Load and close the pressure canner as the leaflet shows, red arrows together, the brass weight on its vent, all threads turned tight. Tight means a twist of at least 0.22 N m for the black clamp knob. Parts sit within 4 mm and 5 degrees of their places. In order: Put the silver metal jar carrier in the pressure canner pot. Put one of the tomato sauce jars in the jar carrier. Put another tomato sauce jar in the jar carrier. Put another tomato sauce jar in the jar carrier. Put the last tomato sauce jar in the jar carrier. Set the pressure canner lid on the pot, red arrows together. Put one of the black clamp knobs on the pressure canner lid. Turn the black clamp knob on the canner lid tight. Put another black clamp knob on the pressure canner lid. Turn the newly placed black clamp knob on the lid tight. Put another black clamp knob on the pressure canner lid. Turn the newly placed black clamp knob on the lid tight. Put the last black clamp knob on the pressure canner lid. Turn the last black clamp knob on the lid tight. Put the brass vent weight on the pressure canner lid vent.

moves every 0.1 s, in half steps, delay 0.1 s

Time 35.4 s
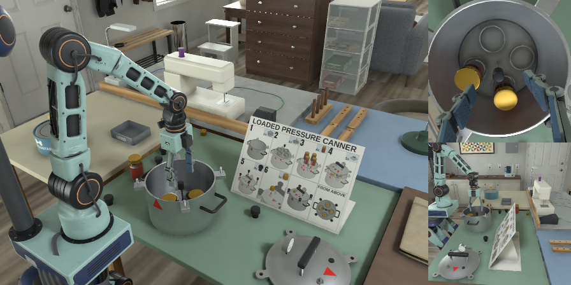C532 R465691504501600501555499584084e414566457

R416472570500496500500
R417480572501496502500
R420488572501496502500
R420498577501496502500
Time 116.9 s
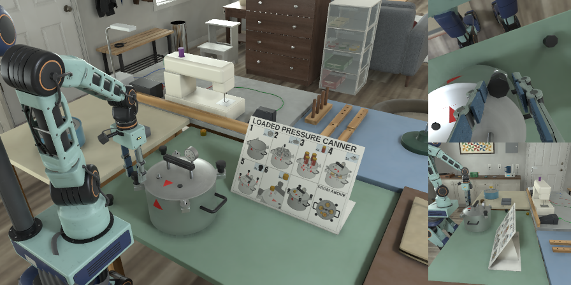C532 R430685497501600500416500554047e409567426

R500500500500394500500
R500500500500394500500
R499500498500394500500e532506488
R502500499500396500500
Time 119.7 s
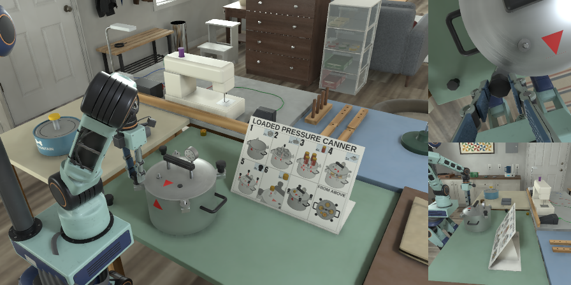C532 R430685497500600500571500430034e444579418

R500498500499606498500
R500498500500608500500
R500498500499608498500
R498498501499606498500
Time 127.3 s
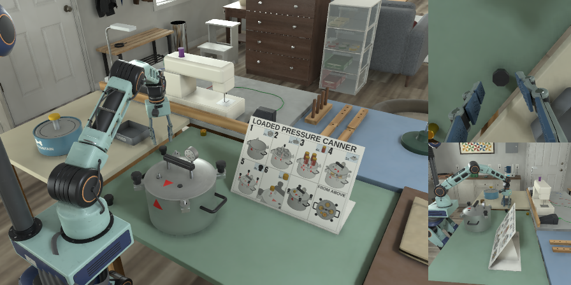C532 R437713599501600500404501471058e431609518

R500498500
hold
R500502500
R498514501
R498530504
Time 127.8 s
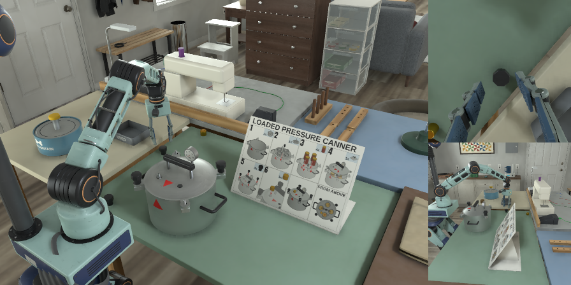C532 R437713599501600500404501471058e431609518

R496544505
R497548502
R498538501
R500526500
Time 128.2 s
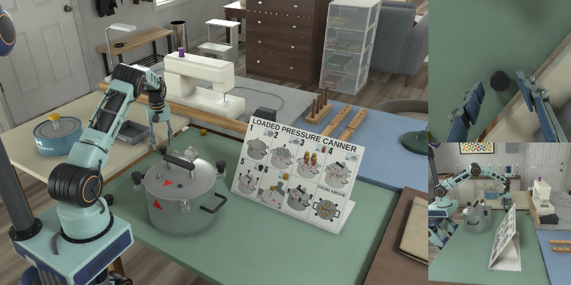C532 R436721600501600500404501471058e431613520

R500512500
hold
hold
R500500500501500502466
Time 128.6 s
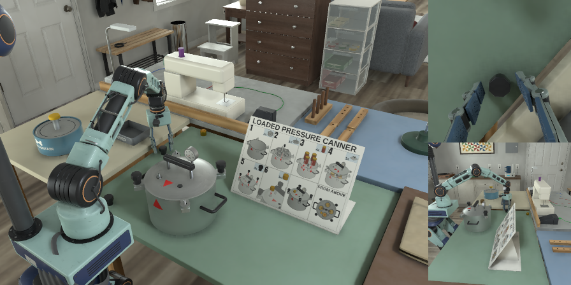C532 R436725600501600500404501471058e431615521

hold
hold
hold
hold
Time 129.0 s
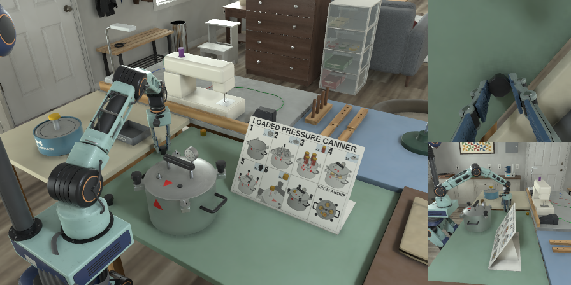C532 R436725600500600501404500471034e431614521

hold
hold
hold
R501484497500496500500
R504466491500488500500
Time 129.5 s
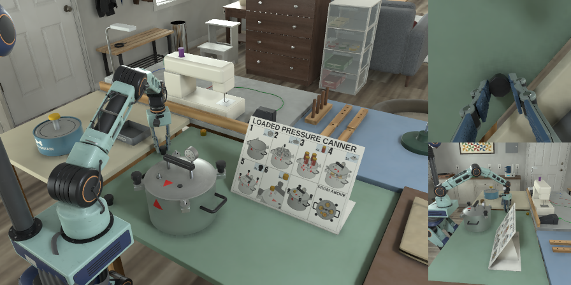C532 R436725600500600501404500471034e431614521

R511448471500470500500
R518438452500452500500
R522434443498440501500
R523438440497434499500
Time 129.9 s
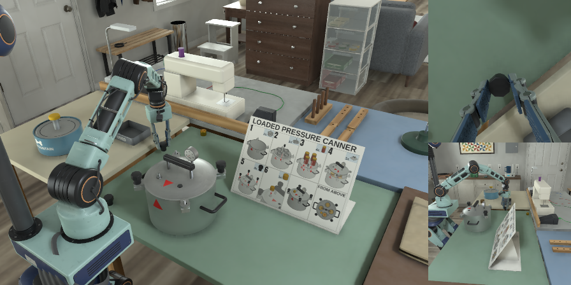C532 R438715594500600502412501452034e434605514

R522444443497432499500
R521444444498432501500
R522448446497434502500
R522450446498434501500
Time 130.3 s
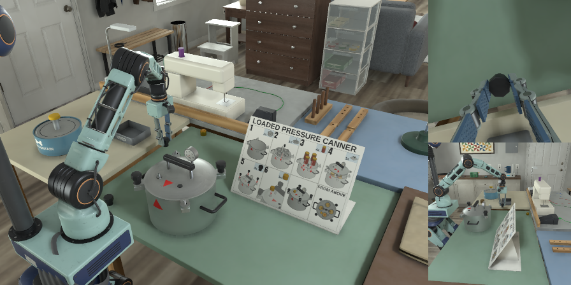C532 R443702581501600501447501416034e439594501

R520454447498436501500e521468441
R521454444498434501500
R522456443498434501500
R521456441498434501500
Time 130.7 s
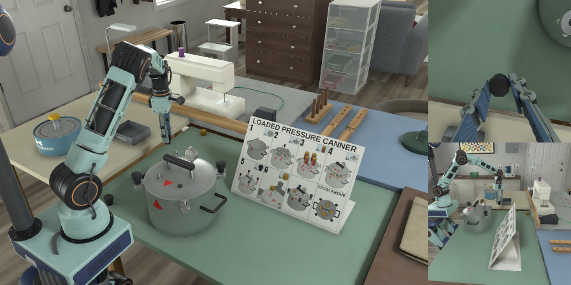C532 R447691569500600501493501400034e443586488

R523456440498434501500
R524458438497434499500
R526460429498434501500
R527464427498436501500
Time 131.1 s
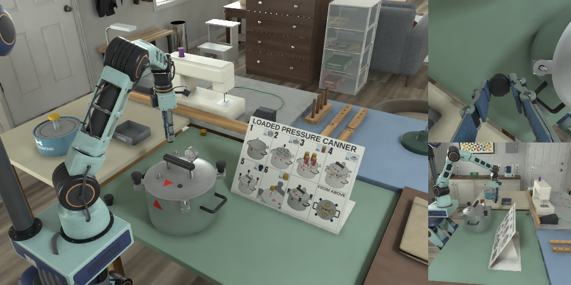C532 R452683558500600501536501407034e443579474

R525476432498446501500
R521490441498456501500
R516504460498472501500
R510514478498486501500
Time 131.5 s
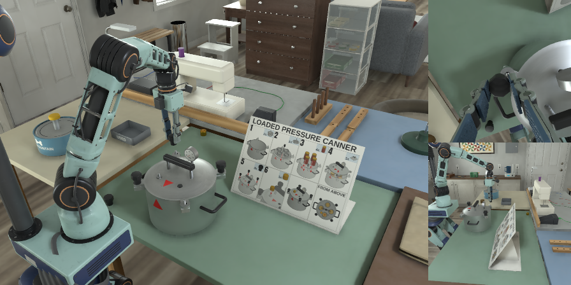C532 R458676541501600501575500434034e440574461

R503512494500494500500
hold
R500500500
hold
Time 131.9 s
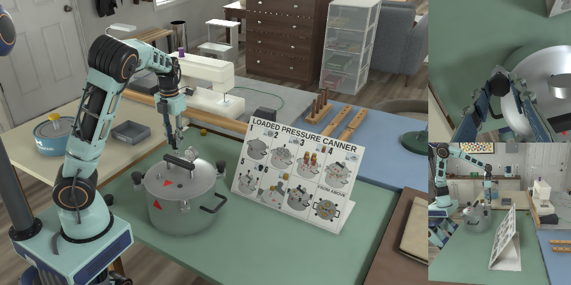C532 R459678538500600501579500439034e440574459

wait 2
R500502500
R498504501
R498508501
R501508502
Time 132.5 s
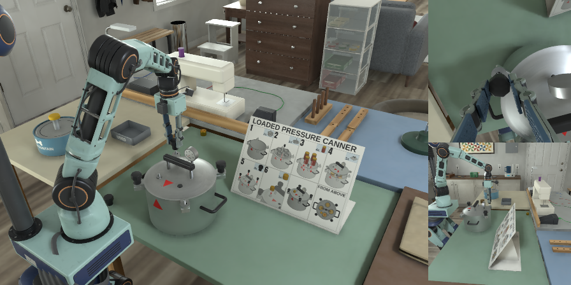C532 R459679538500600501579500439034e440574460

R501508502
R500510500
R499512498
R500512500
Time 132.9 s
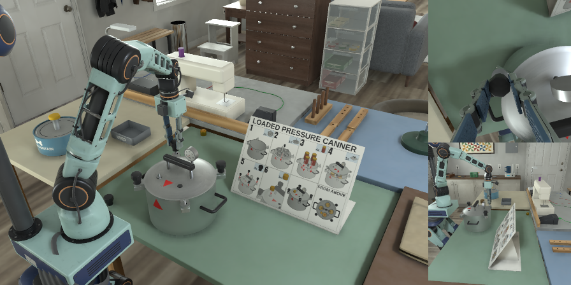C532 R459681539500600501579500439034e441574460

R500512500
R500510500
R500510500
R500512500
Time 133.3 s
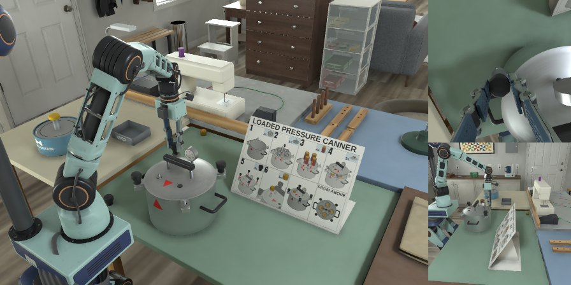C532 R459683539500600501579500439034e442575461

R500510500
R500500500
hold
hold
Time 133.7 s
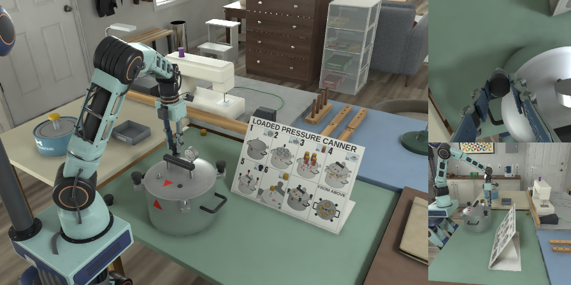C532 R459684539500600501579500439034e443575461

hold
hold
hold
R500500500500546500500
R498502501500590500500
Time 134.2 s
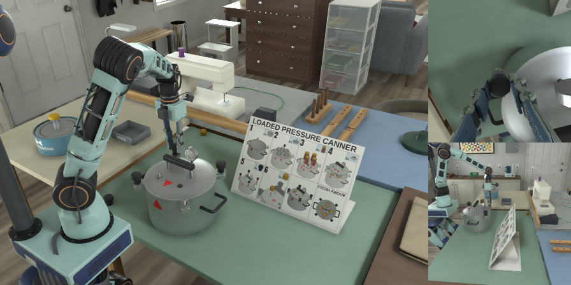C532 R459684539500600501577500436034e443575461

R498502501499606498500
R498502501500608500500
R498502501500606500500
R498502501500608500500
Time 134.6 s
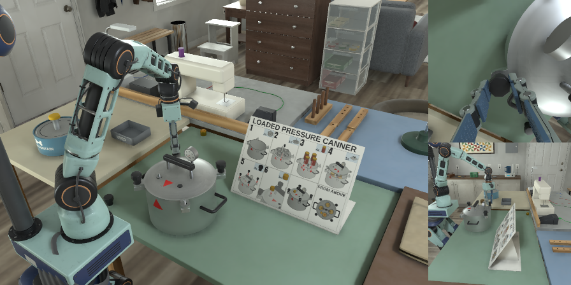C532 R459684539500600501509501400034e437573464

R498502501500610500500
R498502501500608500500
R498500501500606500500
R498500501500608500500
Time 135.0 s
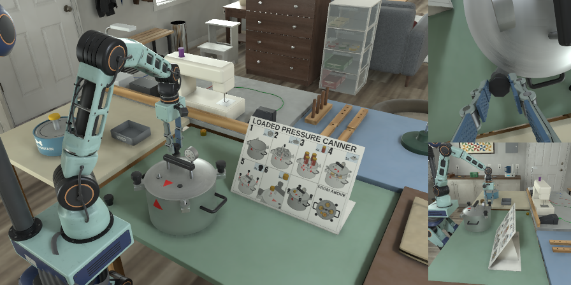C532 R459684539500600501434501425034e432572466

R498500501500608500500
R498500501500608500500
R498500501500606500500
R498500501500606500500
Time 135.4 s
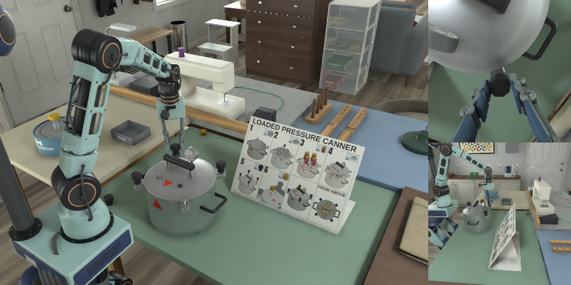C532 R459684539500600501400500497034e429571468

R498500501500606500500
R498500501500608500500
R498500501500608500500
R498500501500606500500
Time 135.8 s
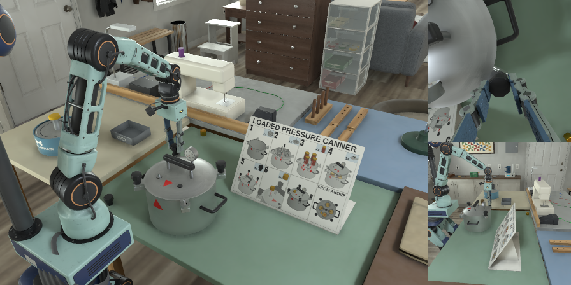C532 R459684539500600501428500570034e426571470

R498500501500608500500
R498500501500608500500
R498500501500610500500
R498500501500608500500
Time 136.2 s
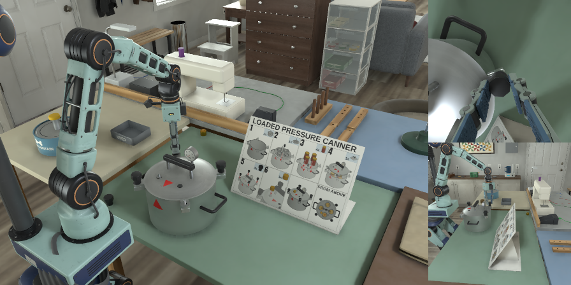C532 R459684539500600501500499600034e423571471

R497500502500608500500e497500502
R497500502500608500500
R497500502500606500500
R497500502500608500500
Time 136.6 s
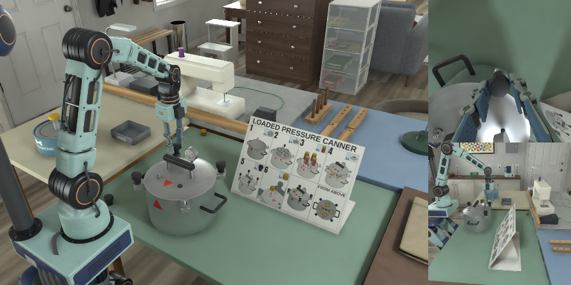C532 R459685538501600500573499568034e422571472

R497500502500608500500
R497500502500608500500
R498500504500602500500
R498500504500594500500
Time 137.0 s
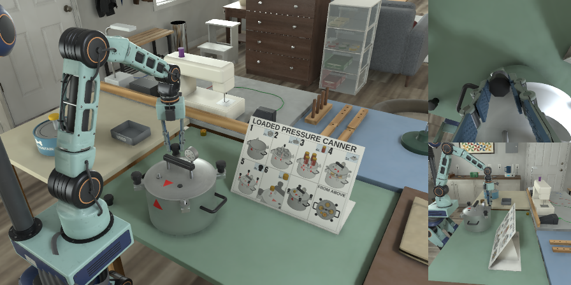C532 R459685538501600500600499495034e420570473

R497500502500574500500e474500515
R497502502501546502500e455502526
R497500502500530500500e447506533
R498500504500526500500e447510533
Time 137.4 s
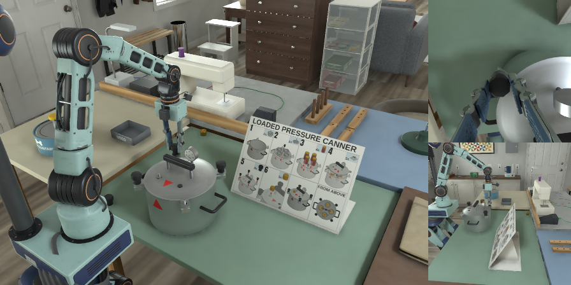C532 R459685538500600500586500449034e414571476

R498500504501524502500e448512535
R498500504502524499500e447514536
R496500505502526499500e446518538
R496500505501526502500e449522539
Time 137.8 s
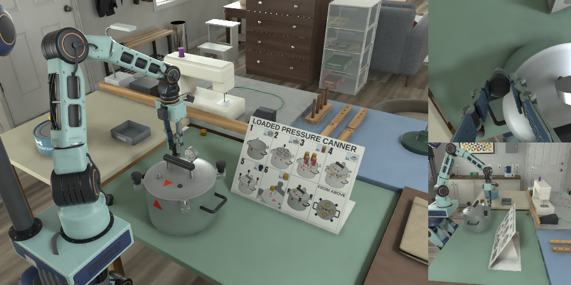C532 R459685538501600500575500433034e403573484

R496498505501520502513e457522534
R497498506503512501500e471516522
R498498504502482499500e481510516
R502502499499434498500e499500503
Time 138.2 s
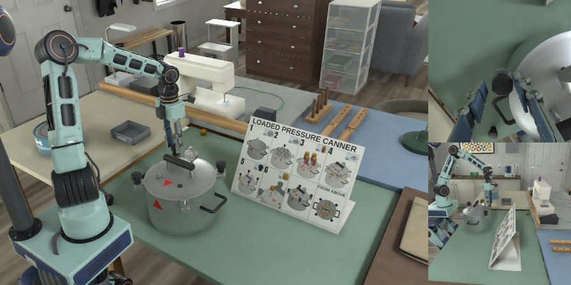C532 R459684539501600501566500425047e394577491

R501502497500402500500
R503500498500394500500
R502500499500392500500
R500500500499390498500
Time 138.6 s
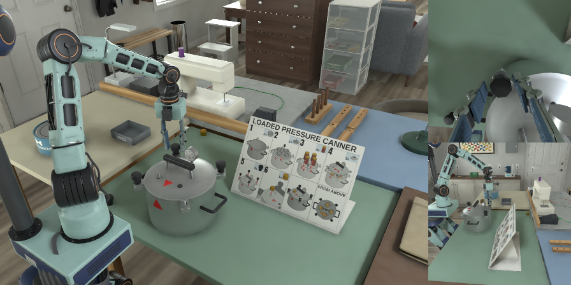C532 R459685539500600501599500487047e397576488

R500500500499390498500
R500500500500390500500
R501500502500392500500
R500500500500390500500
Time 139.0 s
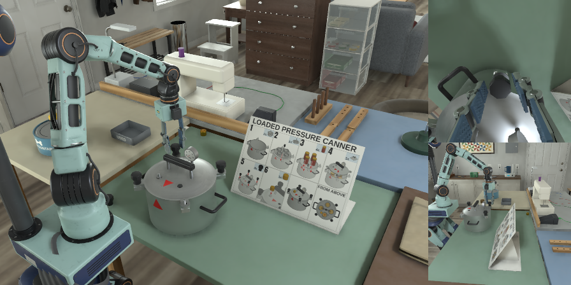C532 R459685539500600500577499564047e403573484

R500500500500392500500
R500500500500392500500
R500500500500390500500
R500500500500392500500
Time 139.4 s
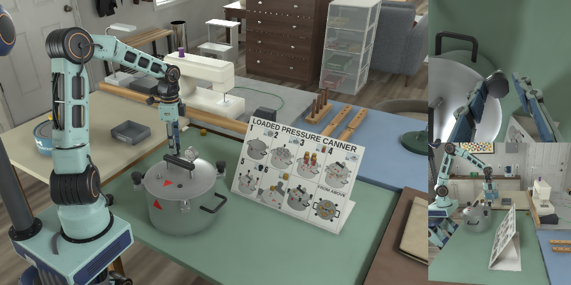C532 R459685539501600500505499600047e408572481

R500500500500390500500
R500500500500390500500
R500500500500392500500
R500500500500390500500
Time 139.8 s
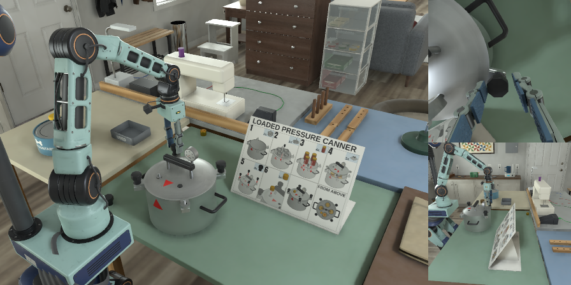C532 R459685539501600501431500572047e411571479

R500500500500390500500
R500500500500392500500
R499500498500392500500
R499500498500392500500
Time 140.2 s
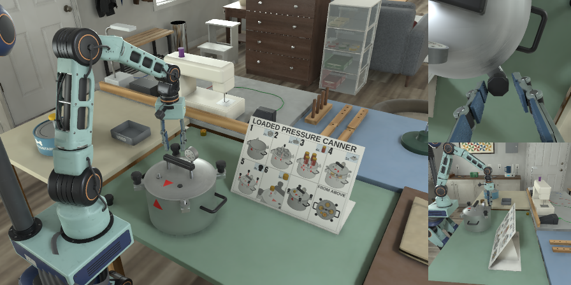C532 R459685539500600501400500498047e414571477

R500500500500390500500e504500495
R500500500500392500500
R500500500500392500500
R502500499500392500500
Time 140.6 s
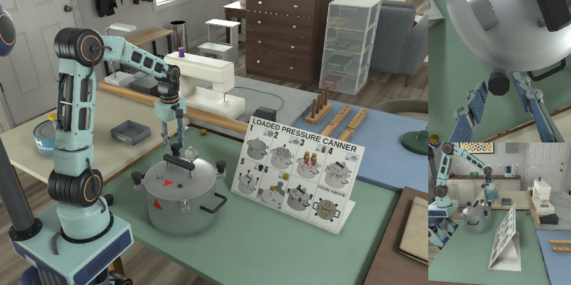C532 R459685539500600500434500425047e416571475

R500500500500392500500
R499500498502390499500
R499500498502390499500
R500500500500392500500
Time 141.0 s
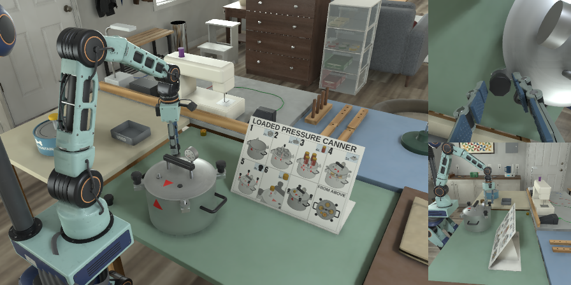C532 R459685539501600501510501400047e418570474

R501500502500412500477
R502502499500454500500
R499500498500486500500
hold
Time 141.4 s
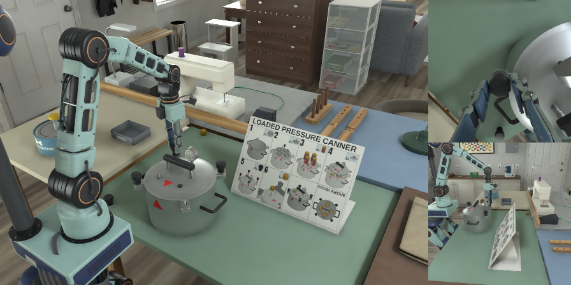C532 R459685538500600501557500418035e420570473

R498500501500500500500
hold
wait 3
R498500501500544500500
R497500502500588500500
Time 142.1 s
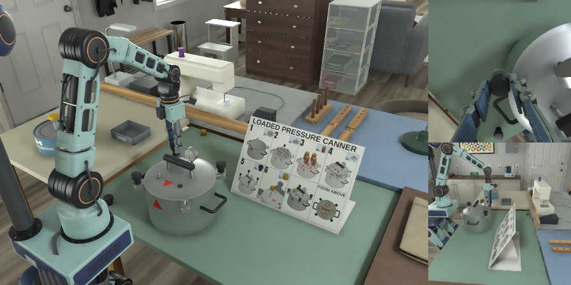C532 R459685538501600501558500418034e420570473

R497500502500606500500
R497500502500608500500
R497500502500608500500e485500511
R497500502501608502500
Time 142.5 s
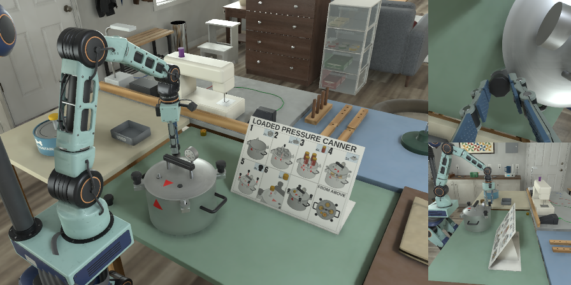C532 R459685539501600501490501400034e418570474

R498500504501608502500
R498500504501608502500
R498500504501608502500
R498500504501606502500
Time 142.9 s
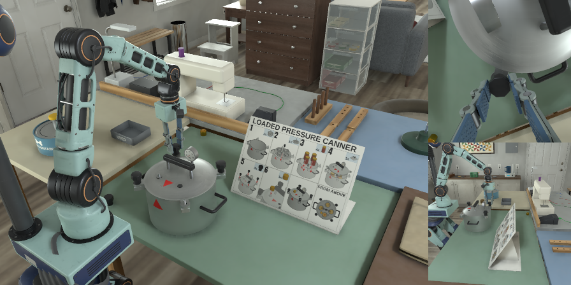C532 R459685539501600500421501438034e416571475

R498500504501606502500
R498500504501606502500
R498500504501608502500
R498500504501606502500e483502510
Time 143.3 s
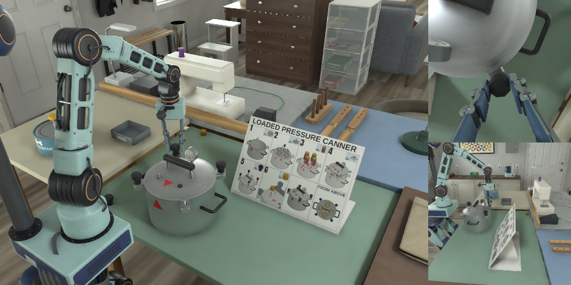C532 R459685539501600500401501513034e414571477

R498500504501606502500
R498500504501608502500
R498500504501608502500
R498500504501608502500
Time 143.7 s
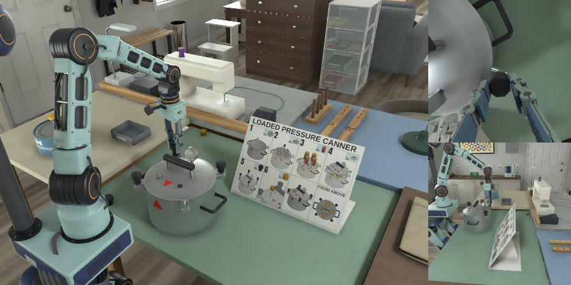C532 R459685539501600500440500580034e411571479

R498500504503608501500
R498500504503608501500
R498500504503608501500
R498500504503606501500e479506512
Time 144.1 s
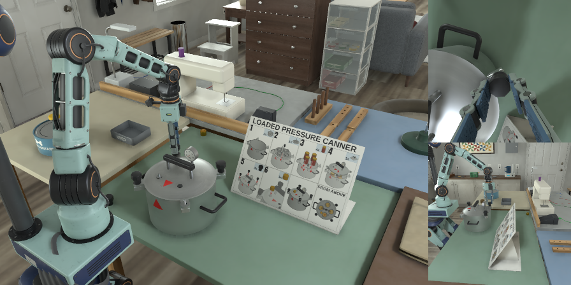C532 R460685538501600500516500599034e408572481

R498500504503606501500
R496500505502606499500
R496500505502606499500
R496500505503610501500
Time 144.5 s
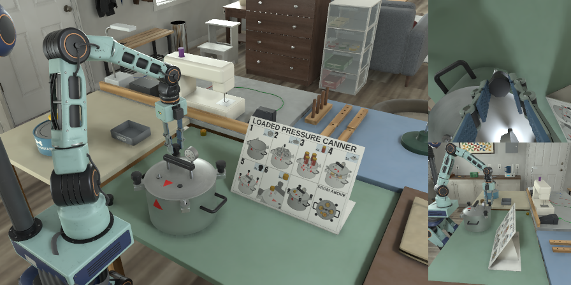C532 R460685538500600500581500559034e404573484

R496500505503608501500
R496500505500606500500
R496500505500606500500e467514526
R496500505501604502500
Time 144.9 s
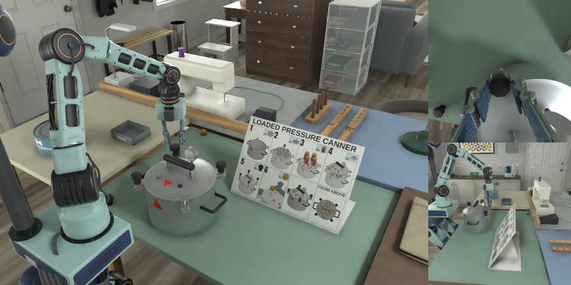C532 R459685538501600500598500482034e399575487

R496500505501588502500e463520528
R496500505501570502500e455530538
R494500506501564502500e442548555
R495498507501550502513e438558560
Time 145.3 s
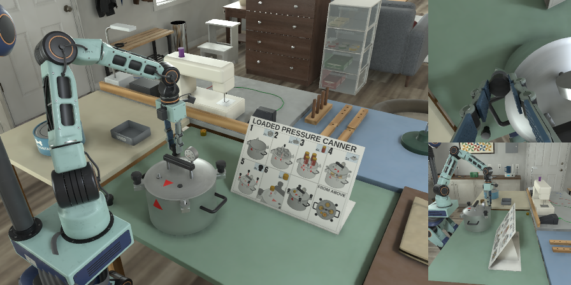C532 R459685538501600500567500425034e391580494

R495498507503528501500e455548542
R496498505502486499500e472532528
R499500498499436498500e494506506
R502500499499404498500
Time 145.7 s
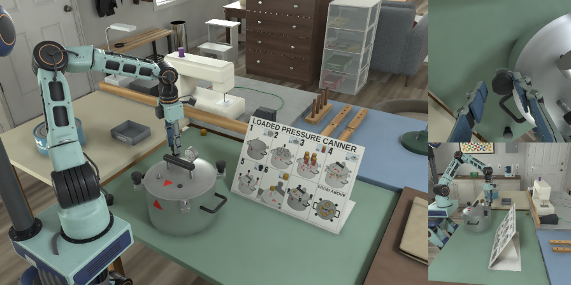C532 R459685539500600501553501415047e381589504

R503500498500394500500
R503500498500392500500e545456458
R502500499499394498500
R500500500501392497500
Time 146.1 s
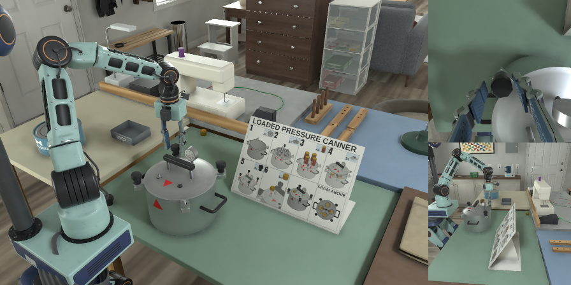C532 R459685539500600501597500474047e388583498

R500500500500390500500
R502500499500392500500
R503500501500394500500
R500500500500394500500
